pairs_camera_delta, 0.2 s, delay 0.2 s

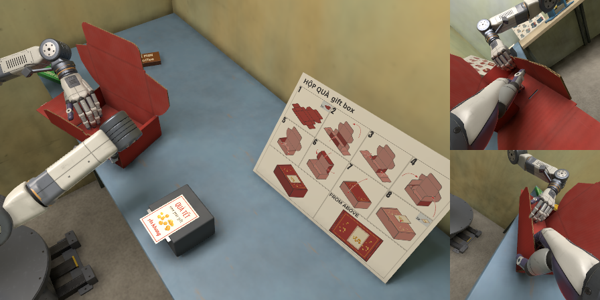R -306 20 1005, -2 63 78, -56 -65 51, 4, tips 25 42 121, 20 64 126, 4 58 123, -13 63 121, -28 64 109. L -449 -100 1150, 14 81 58, -57 -41 71, 0, tips 56 -104 74, 21 -106 124, 4 -106 125, -12 -107 122, -28 -98 105. Camera 1604, -1 -65 -76

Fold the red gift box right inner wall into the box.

R: position x=+0 y=-13 z=-11 rotation rx=-10.4 ry=+5.2 rz=-4.8 grip=-4 thumb thumb_x=-7 thumb_y=+16 thumb_z=-6 index index_x=+1 index_y=-19 index_z=-6 middle middle_x=+0 middle_y=-3 middle_z=-1 ring ring_x=+1 ring_y=-3 ring_z=+0 little little_x=+1 little_y=-3 little_z=+0 | L: position x=-2 y=+9 z=+12 rotation rx=+0.3 ry=-2.3 rz=+1.7 thumb thumb_x=-1 thumb_y=+0 thumb_z=+1 index index_x=+0 index_y=+0 index_z=+0 middle middle_x=+0 middle_y=+6 middle_z=+3 ring ring_x=+0 ring_y=-1 ring_z=+0 little little_x=+0 little_y=+0 little_z=+0
